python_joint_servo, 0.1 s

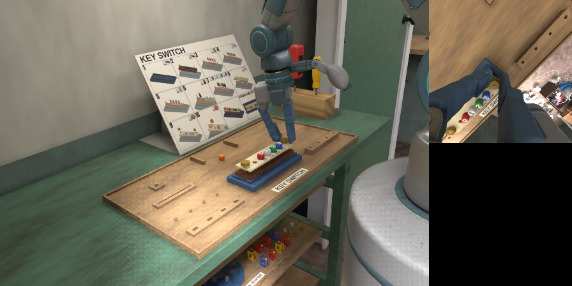R joints -2 35 116 -13 36 -126, 486 -19 68, -11 -13 -98, -66 -73 17, 18. Torso joints 219. Camera -243 485 442, 85 -35 -40, -41 -91 -6
arm.servo_j([-0.028, 0.616, 2.025, -0.223, 0.628, -2.193])
arm.gripper.move(0.018)
torso.move(0.219)

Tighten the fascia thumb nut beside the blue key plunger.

arm.servo_j([0.009, 0.628, 2.004, -0.090, 0.675, -1.829])
arm.gripper.move(0.009)
